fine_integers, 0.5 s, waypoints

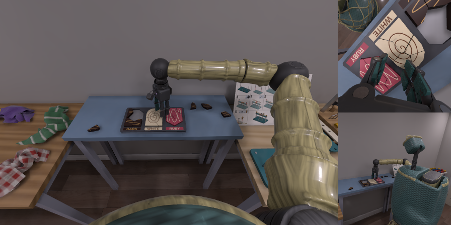R 666 -138 65, 0 1 -100, 97 24 0, 46. Head -16 44. Camera 130 -24 569, 69 -20 -69, -28 -96 0
66555,-13827,6513,-19272,-24683,-80,4557,-2806,7627

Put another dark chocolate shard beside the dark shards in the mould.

68752,-28645,6397,-11056,-29398,-7,4557,-2801,7628
